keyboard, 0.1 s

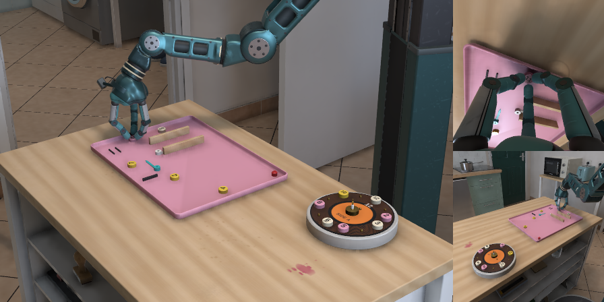R -259 833 1775, 0 100 0, 89 0 46, 15, tips 0 -15 152, 14 8 152, -13 8 153. Base. Camera 860, -1 45 89, 100 2 0

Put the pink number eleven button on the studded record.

> s2
